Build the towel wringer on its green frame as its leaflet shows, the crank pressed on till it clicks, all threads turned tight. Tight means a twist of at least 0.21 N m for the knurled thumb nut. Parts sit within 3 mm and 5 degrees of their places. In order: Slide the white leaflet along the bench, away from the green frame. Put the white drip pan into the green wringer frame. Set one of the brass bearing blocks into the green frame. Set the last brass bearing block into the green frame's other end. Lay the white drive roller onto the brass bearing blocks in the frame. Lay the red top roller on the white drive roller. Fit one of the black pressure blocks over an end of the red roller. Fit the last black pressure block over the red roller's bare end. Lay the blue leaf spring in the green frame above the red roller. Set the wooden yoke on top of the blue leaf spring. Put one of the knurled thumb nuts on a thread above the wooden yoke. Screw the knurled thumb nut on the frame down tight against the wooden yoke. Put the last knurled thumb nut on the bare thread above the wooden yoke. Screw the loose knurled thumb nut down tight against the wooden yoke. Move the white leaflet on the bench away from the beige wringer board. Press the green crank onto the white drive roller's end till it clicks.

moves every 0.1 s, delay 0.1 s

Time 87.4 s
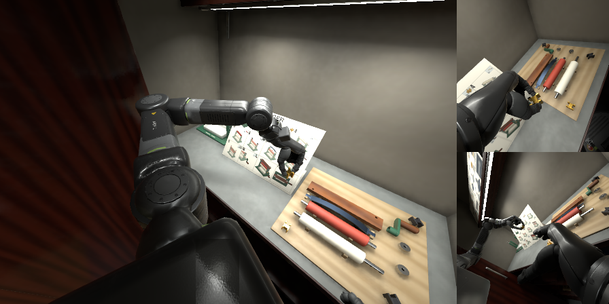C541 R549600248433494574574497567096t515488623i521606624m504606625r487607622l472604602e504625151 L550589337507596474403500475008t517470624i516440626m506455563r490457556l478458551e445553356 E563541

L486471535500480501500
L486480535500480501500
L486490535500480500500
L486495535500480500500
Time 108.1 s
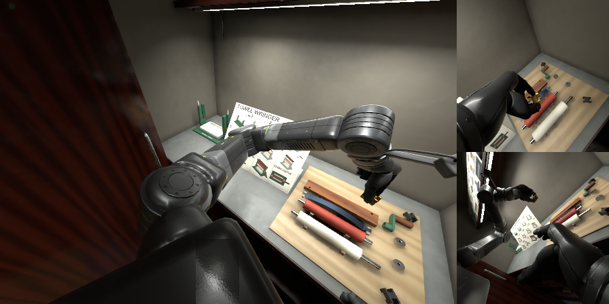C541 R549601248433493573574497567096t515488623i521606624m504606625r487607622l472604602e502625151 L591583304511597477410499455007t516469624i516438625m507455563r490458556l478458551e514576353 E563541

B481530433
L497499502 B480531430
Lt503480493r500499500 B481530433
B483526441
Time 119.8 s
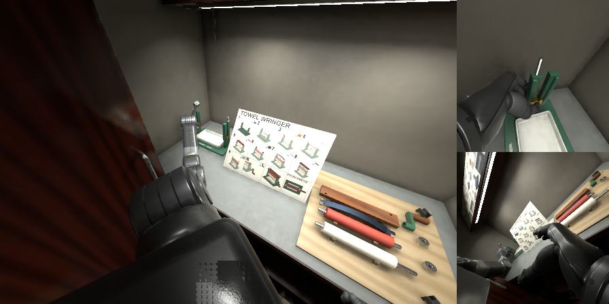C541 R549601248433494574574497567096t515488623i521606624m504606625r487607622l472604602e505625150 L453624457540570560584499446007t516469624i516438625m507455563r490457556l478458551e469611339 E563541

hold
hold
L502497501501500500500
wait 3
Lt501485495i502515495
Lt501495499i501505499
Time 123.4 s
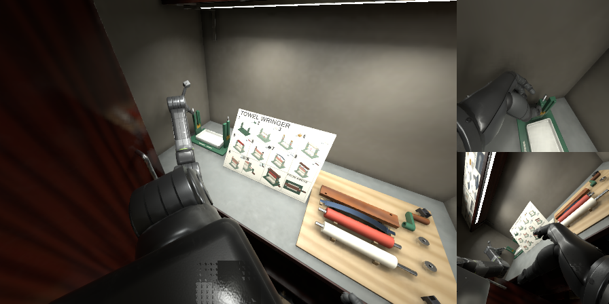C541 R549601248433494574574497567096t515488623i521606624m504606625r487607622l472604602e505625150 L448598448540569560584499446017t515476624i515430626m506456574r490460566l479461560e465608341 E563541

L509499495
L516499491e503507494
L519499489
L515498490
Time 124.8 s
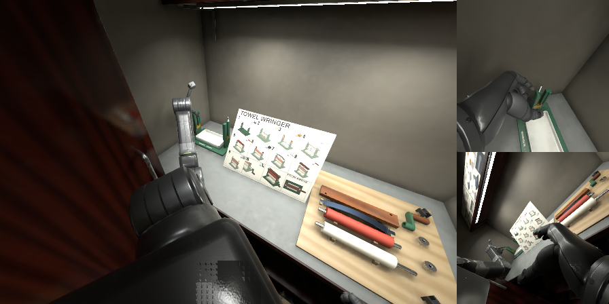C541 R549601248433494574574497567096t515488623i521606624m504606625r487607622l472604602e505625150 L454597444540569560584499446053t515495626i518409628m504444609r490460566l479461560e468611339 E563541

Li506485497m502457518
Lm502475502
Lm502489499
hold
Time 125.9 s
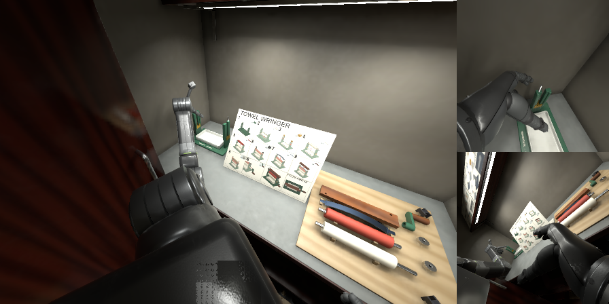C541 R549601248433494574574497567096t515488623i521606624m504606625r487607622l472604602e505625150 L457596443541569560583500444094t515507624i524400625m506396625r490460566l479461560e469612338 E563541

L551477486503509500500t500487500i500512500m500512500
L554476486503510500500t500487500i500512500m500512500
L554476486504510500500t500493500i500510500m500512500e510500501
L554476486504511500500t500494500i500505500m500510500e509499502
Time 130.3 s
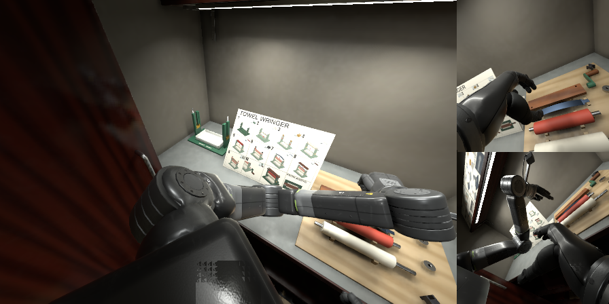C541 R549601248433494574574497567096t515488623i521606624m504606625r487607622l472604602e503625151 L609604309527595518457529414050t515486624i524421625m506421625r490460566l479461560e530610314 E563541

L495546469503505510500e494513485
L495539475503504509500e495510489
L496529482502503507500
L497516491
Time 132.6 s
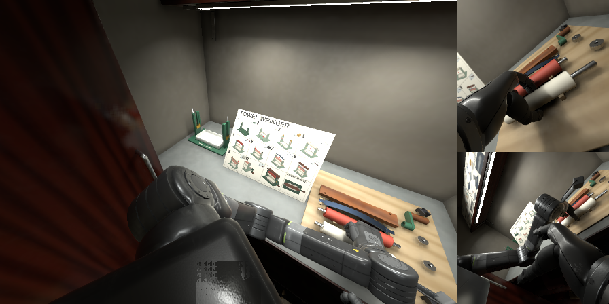C541 R549601248433494574574497567096t515488623i521606624m504606625r487607622l472604602e504625151 L605638295514597522446526420050t515486624i524421625m506421625r490460566l479461560e522620307 E563541

hold
L500500501
Lt500497500i500503500m500503500
Lt500494500i500505500m500505500
Li500505500
Lt500496500i500505500m500505500
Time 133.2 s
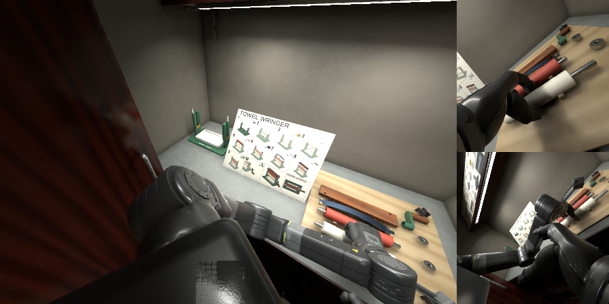C541 R549601248433494574574497567096t515488623i521606624m504606625r487607622l472604602e504625151 L605638295514597521446526420042t515482624i524425625m506425625r490460566l479461560e521620307 E563541

Lt500496500i500505500m500505500
Li500505500m500505500
Lt500496500i500499500m500499500
Lt500492499i499504499m500504499
Lt502475493i498513497m499512496r500500497l500499498
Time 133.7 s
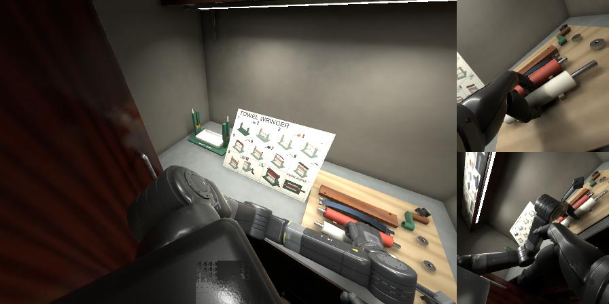C541 R549601248433494574574497567096t515488623i521606624m504606625r487607622l472604602e504625151 L605638295514597521446526420037t515479624i524427625m506427625r490460566l479461560e521620307 E563541

Lt504462485i498522494m499520492l501500497
Lt505459482i498523493m499522491r500500497l501499497
Lt505459482i497524493m499523491r500500497l501499497
L500498500i497524492r500500497
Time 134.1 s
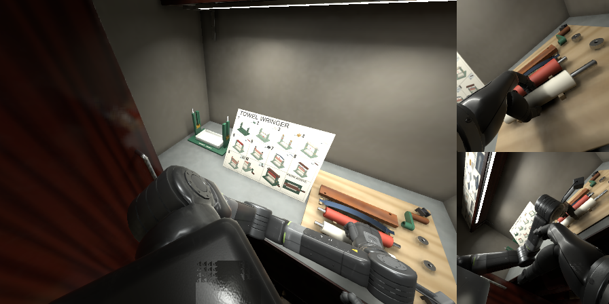C541 R549601248433494574574497567096t515488623i521606624m504606625r487607622l472604602e504625151 L605638295514597521446526420033t515476624i524428625m506428625r490460563l479460556e521620307 E563541

L500490500r500500497l500500498e505495503
L500480501t505459482r500500497l500500498
L501469501
L501466500r500499497l500499498
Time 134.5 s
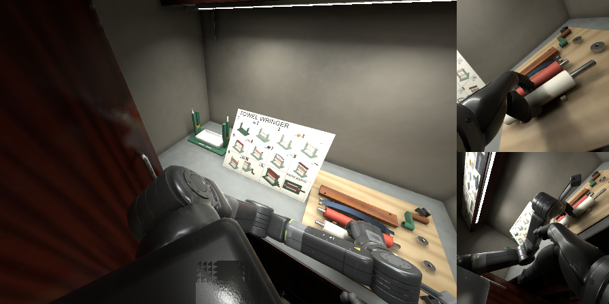C541 R549601248433494574574497567096t515488623i521606624m504606625r487607622l472604602e503625151 L605632295514597521446526420033t515477624i524429625m505429625r490460559l479460553e523618308 E563541

L500468499
L499476500
L500486501t504458481r499499499l500499499
hold
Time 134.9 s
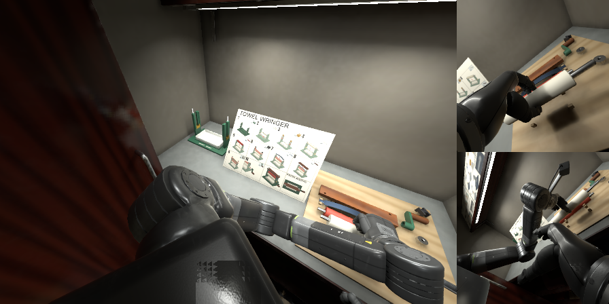C541 R549601248433494574574497567096t515488623i521606624m504606625r487607622l472604602e503625151 L605623295514597521446526420033t515477624i524429625m505429625r490459557l478459552e527615308 E563541

L500497501
Lr500499499l500500499
hold
L496492504501500499500
L489481512502500497500
L482469521503500495500
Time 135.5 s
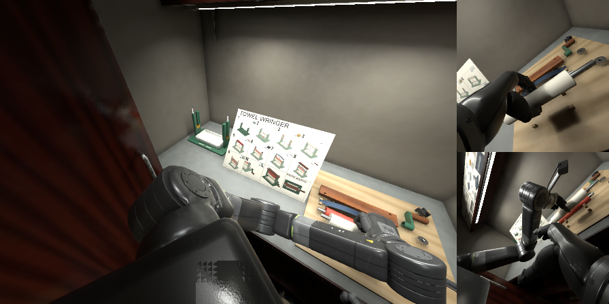C541 R549601248433494574574497567096t515488623i521606624m504606625r487607622l472604602e503625151 L604621296515596522446527420033t515477624i524429625m505429625r490458556l478458551e526615310 E563541

L476461527504501493500e486502517
L473458529505501493500e484507509
L472456530505501493500e484508505
L473456530505501493500e487505507
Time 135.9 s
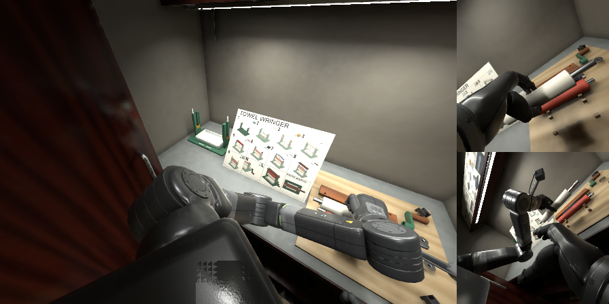C541 R549601248433494574574497567096t515488623i521606624m504606625r487607622l472604602e503625150 L595607306524593527448536422033t515477624i524429625m505429625r490458556l478458551e521617314 E563541

L474457531505500493500e489501511
L473460533505500494500e490500512
L472462536504500495500e491503505
L471466538503499496500e492508498
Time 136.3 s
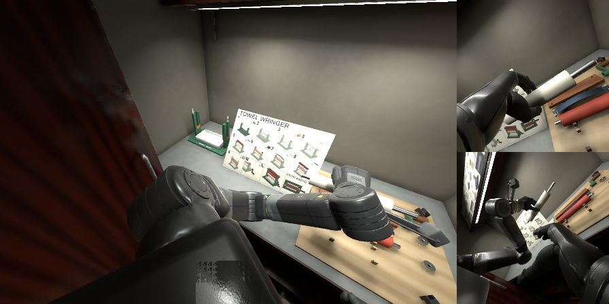C541 R549601248433494574574497567096t515488623i521606624m504606625r487607622l472604602e504625151 L585590319533589532451545425033t515477624i523429625m505429625r490458556l478458551e516618318 E563541

L470468540503498496500e494506496
L470472541e495503502
L470476543502498499500e492498514
L470480545501497500500e488494522
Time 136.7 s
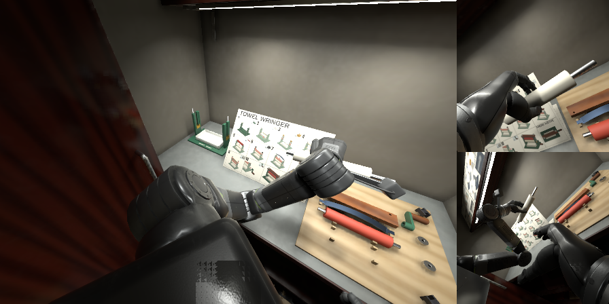C541 R549601248433494574574497567096t515488623i521606624m504606625r487607622l472604602e504625151 L574579335536586535454549426033t515477624i523429625m505429625r490458556l478458551e514619319 E563541

L469483547501496500500e484493524
L470487547500496501500e482494523
L470489547499496502500e483494523
L470489547499496502500
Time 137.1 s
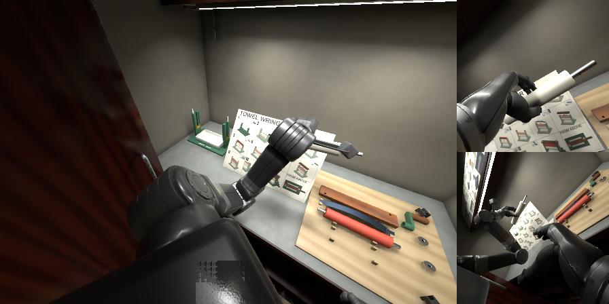C541 R549601248433494574574497567096t515488623i521606624m504606625r487607622l472604602e504625150 L561574354534586537457549424033t515477624i523429625m505429625r490458556l478458551e507616328 E563541

L470490548499496502500e477492524
L470490548500496502500e474490523
L470490548500496502500t503457481i498523493r500499500e477489521
L470490548499496503500
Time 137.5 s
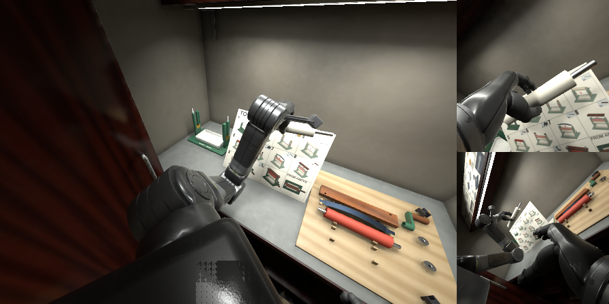C541 R549601248433494574574497567096t515488623i521606624m504606625r487607622l472604602e504625150 L549570374530588537460547421033t515477624i523429625m505429625r490458556l478458551e498612336 E563541

L470490547499496503500
L471490547499496502500
L471489547500496502500
L470490547500496502500
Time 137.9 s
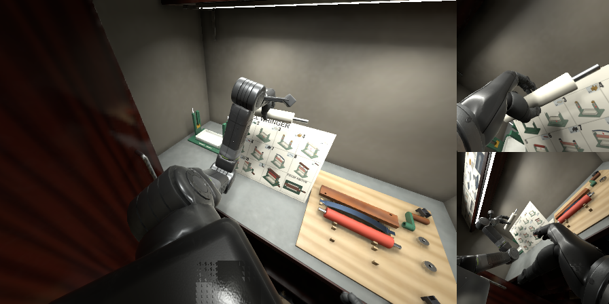C541 R549601248433494574574497567096t515488623i521606624m504606625r487607622l472604602e504625150 L537568393525590537462544418033t512477624i524430625m505429625r490457556l478458551e493607343 E563541

L470489547500496502500
L471490547499496502500
L470489548499496503500t507457481
L471490546500496503500
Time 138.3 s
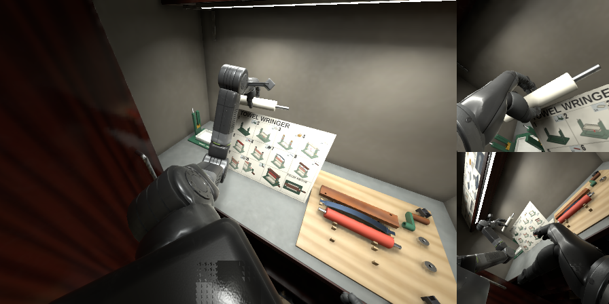C541 R549601248433494574574497567096t515488623i521606624m504606625r487607622l472604602e504625150 L525564413520591536465541416033t512477624i524430625m505429625r490457556l478458551e487599349 E563541

L470489547500496502500
L470490547500496502500
L470490547500496502500
L469492546499496503500
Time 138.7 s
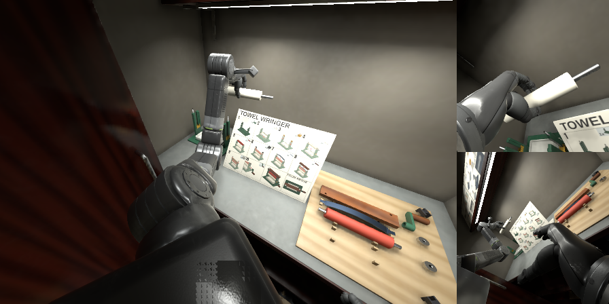C541 R549601248433494574574497567096t515488623i521606624m504606625r487607622l472604602e504624150 L513562432516592536468539414033t513478624i524430625m505429625r490457556l478458551e482590355 E563541

L466495545499497503500
L463502538499500503500
L460511530498503503500t508457481
L459522516497506503500
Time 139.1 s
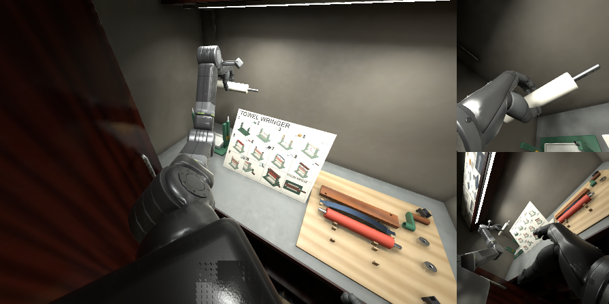C541 R549601248433494574574497567096t515488623i521606624m504606625r487607622l472604602e504624149 L498562449512593534468536412033t513478624i524430625m505429625r490457556l478458551e475580359 E563541

L462532500496510503500
L467539486496512502500
L471540478496513502500
L476536477496511502500
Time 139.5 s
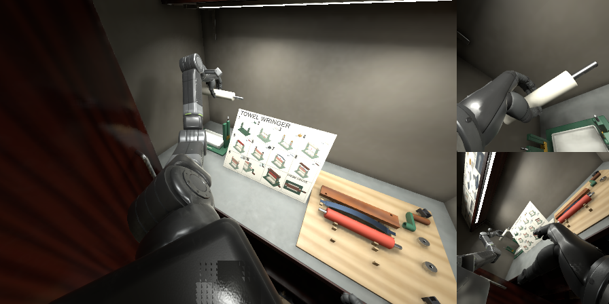C541 R549601248433494574574497567096t515488623i521606624m504606625r487607622l472604602e504624149 L484576449514595527456530416033t515478624i524430625m505430625r490457556l478458551e470586356 E563541

L482527481497509502500
L489522488497506502500
L496522494498503501500
L500523498
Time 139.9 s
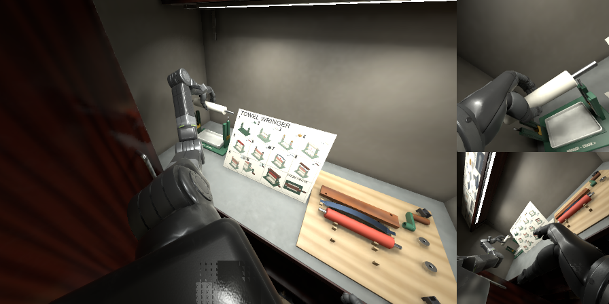C541 R549601248433494574574497567096t515488623i521606624m504606625r487607622l472604602e505624150 L476588442514597522446526420033t515478624i524430625m505430625r490457556l478458551e468592352 E563541

L502520499
L502513499
hold
hold
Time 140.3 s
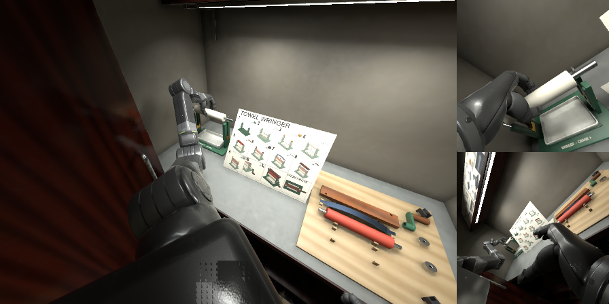C541 R549601248433494574574497567096t515488623i521606624m504606625r487607622l472604602e504624149 L476596442514597521446526420033t516478624i524430625m505430625r490457556l478458551e468596350 E563541

L501497499
hold
hold
L502497499
L503496498t504456480i496523492m500520491
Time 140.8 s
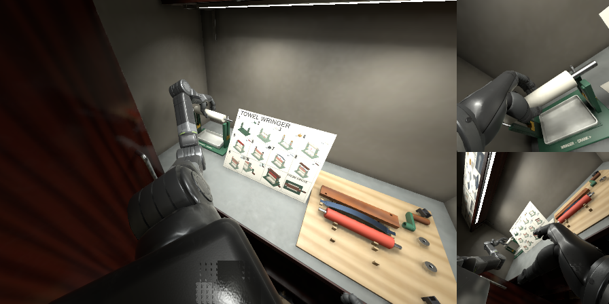C541 R549601248433494574574497567096t515488623i521606624m504606625r487607622l472604602e504624149 L476596442514597521446526420033t516478624i524430625m505430625r490457556l478458551e468596350 E563541

hold
L503496498
hold
hold
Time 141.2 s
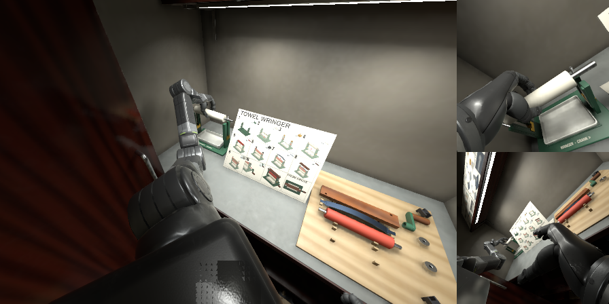C541 R549601248433494574574497567096t515488623i521606624m504606625r487607622l472604602e504624150 L477596442514597521446526420033t515478624i522430625m506430625r490457556l478458551e469596350 E563541

hold
L501499499
L501501498
L502503498
L502503499
L501503499
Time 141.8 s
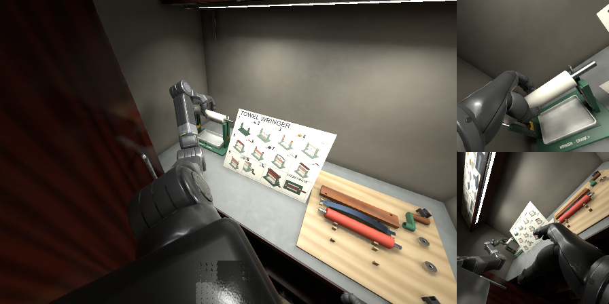C541 R549601248433494574574497567096t515488623i521606624m504606625r487607622l472604602e504624150 L477598442514597521446526420033t515478624i522430625m506430625r490457556l478458551e469597350 E563541

L501504499500499500500
L501504499
L502504499
L501503499
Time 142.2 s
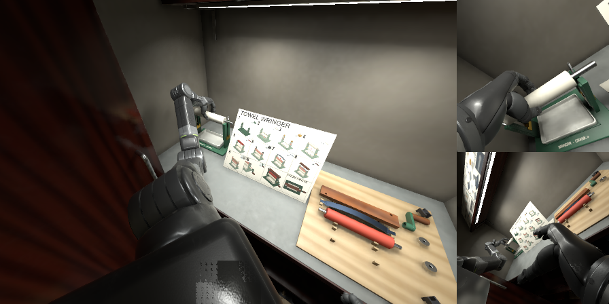C541 R549601248433494574574497567096t515488623i521606624m504606625r487607622l472604602e504624150 L477600442514597521447526419033t515478624i522430625m506430625r490457556l478458551e469598349 E563541

L501503499
L501503499
L502503499
L502504499500500499500t505457481i499522493m500520492
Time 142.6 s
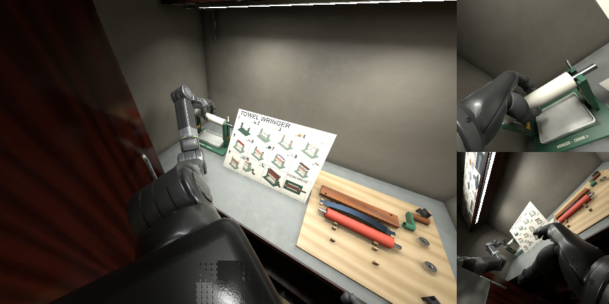C541 R549601248433494574574497567096t515488623i521606624m504606625r487607622l472604602e504624150 L476602442514597521446526420033t514477624i522430625m506430625r490457556l478458551e469600348 E563541

L501502499
hold
hold
hold
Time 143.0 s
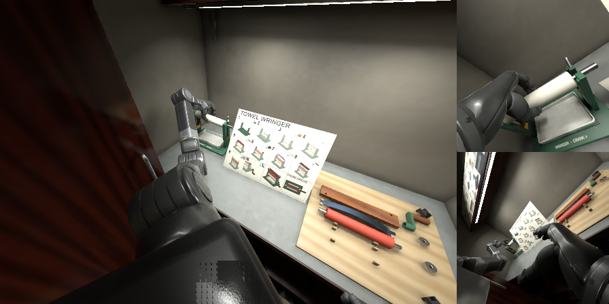C541 R549601248433494574574497567096t515488623i521606624m504606625r487607622l472604602e504624149 L477604442515597521447526419033t515477624i524430625m507429625r490457556l478458551e470600348 E563541

L502507498
L502518498
L501527498
L501526499
L501524499
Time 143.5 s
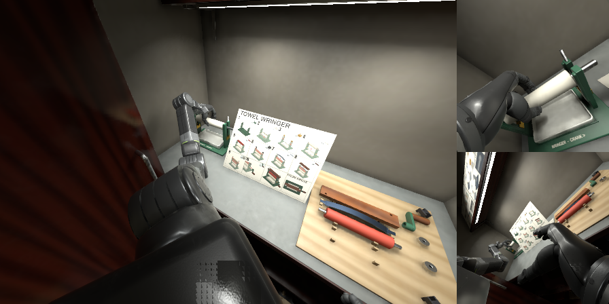C541 R549601248433494574574497567096t515488623i521606624m504606625r487607622l472604602e504624149 L477612442515597521447526419033t515477624i524429626m507429625r490457556l478458551e470604345 E563541

L501519499
L501510499
hold
hold
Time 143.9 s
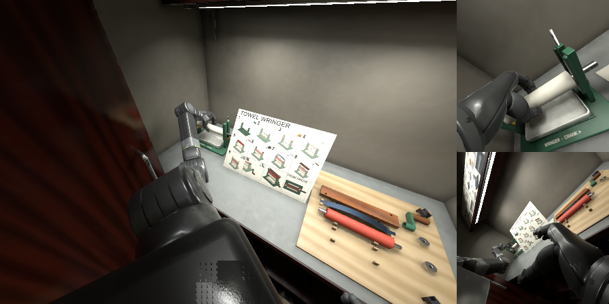C541 R549601248433494574574497567096t515488623i521606624m504606625r487607622l472604602e504624149 L477619442515597521447526419033t515477624i524430625m507429625r490457556l478458551e471606344 E563541

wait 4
L500496499
hold
hold
L501497498
hold
L501499498
L501501498
L501503498
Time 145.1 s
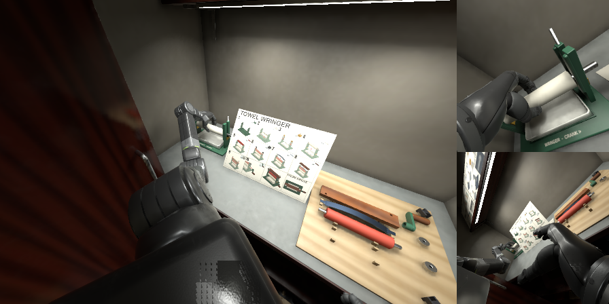C541 R549601248433494574574497567096t515488623i521606624m504606625r487607622l472604602e504624149 L476619442515596521447526419033t515477624i524429626m507429625r490457556l478458551e470606343 E563541

L501504498
L501504498
L501502498
hold
